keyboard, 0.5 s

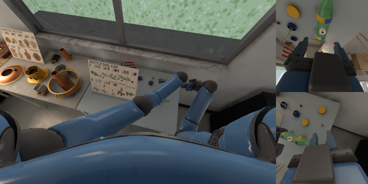R 359 668 419, -15 82 55, 96 0 27, 33. L 168 706 382, -41 91 5, -24 -6 -97, 90. Base. Camera 863, 0 88 48, 100 0 0

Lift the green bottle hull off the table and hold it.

R> f46 L> f45
